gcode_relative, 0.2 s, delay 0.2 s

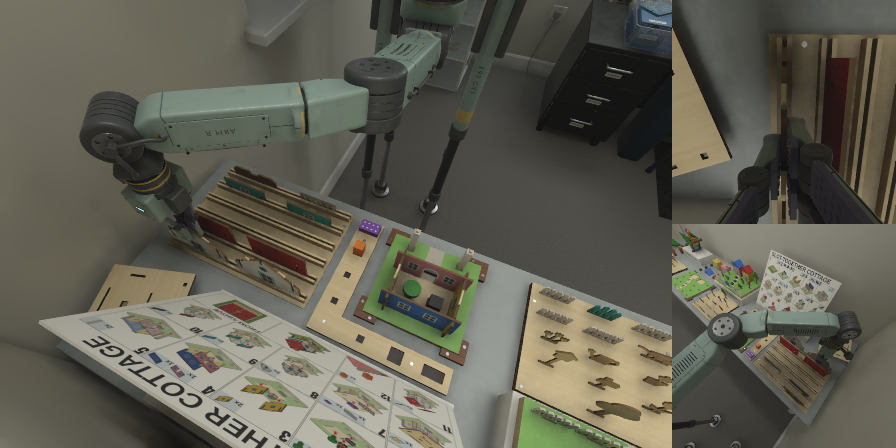R 825 -259 89, 0 0 -100, -100 1 0, 3. Base. Camera 1011 145 621, -50 -24 -83, -43 90 -1

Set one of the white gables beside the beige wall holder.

G91 G1 X-3.8 Y9.6 Z28.5 A0.0 B0.0 C0.0 S0.0
